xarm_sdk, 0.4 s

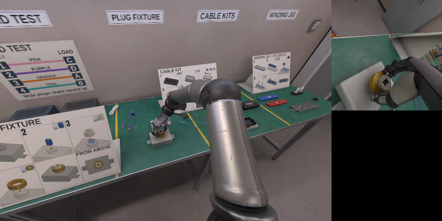R 507 -217 856, 0 -1 -100, -9 100 -1, 39, tips 12 13 104, 21 65 105, 5 64 106, -8 36 47. Base. Camera 127 -41 1357, 67 -37 -64, -48 -88 0
arm.set_servo_cartesian([506.9, -216.7, 856.2, -179.7, 0.1, -174.6])
arm.set_gripper_position(407)
arm.move_thumb(12.3, 13.0, 104.5)
arm.move_index(21.1, 64.5, 105.3)
arm.move_middle(4.9, 63.7, 105.5)
arm.move_ring(-8.4, 36.4, 47.0)
base.move(0.0, 0.0, 0.0)

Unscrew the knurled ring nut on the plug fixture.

arm.set_servo_cartesian([507.3, -217.4, 856.1, -179.7, 0.1, -172.7])
arm.set_gripper_position(506)
arm.move_thumb(11.3, 8.3, 104.5)
arm.move_index(21.3, 69.6, 105.3)
arm.move_middle(4.8, 68.8, 105.6)
arm.move_ring(-8.4, 35.7, 46.8)
base.move(0.1, -0.2, 0.0)
